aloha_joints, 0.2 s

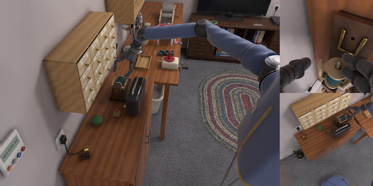R joints 91 52 -109 55 -42 50 -89, 1008 -529 117, 29 67 -68, -85 -13 -50, 62, tips 0 -43 177, 15 41 178, -15 42 178. Torso joints 696. Camera 424 762 1074, 24 -73 -63, -95 -32 0
[1.586, 0.912, -1.902, 0.952, -0.739, 0.869, -1.545, 0.40, 0.000, -0.043, 0.177, 0.015, 0.041, 0.178, -0.015, 0.042, 0.178, 0.696]

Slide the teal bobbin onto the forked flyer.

[1.585, 0.911, -1.902, 0.949, -0.739, 0.872, -1.545, 0.41, 0.000, -0.043, 0.177, 0.015, 0.042, 0.178, -0.015, 0.042, 0.178, 0.696]
